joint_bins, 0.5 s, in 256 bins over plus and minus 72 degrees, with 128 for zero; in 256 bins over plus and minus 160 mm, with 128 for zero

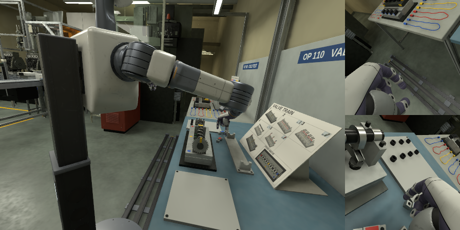R joints 72 34 -87 57 113 -49 -57, 677 -187 923, 3 3 -100, 43 90 4, 55, tips 15 -1 124, 15 95 125, 7 43 74, -10 40 66, -21 39 60. L joints 75 78 -70 110 60 -72 52, 545 420 1103, 0 0 -100, -95 -30 0, 0, tips 16 -48 121, 21 -80 125, 6 -43 74, -10 -40 66, -22 -39 59. Torso joints 782. Base. Camera -187 -659 1270, 65 71 -28, 75 -66 7

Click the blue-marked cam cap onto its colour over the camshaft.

144 125 97 142 80 156 235 147 128 128 128 128 128 128 128 128 128 128 128 128 128 128 128 128 128 128 128 128 128 128 0 128 128 128 128 128 128 128 128 128 128 128 128 128 128 128 127 128 128 128
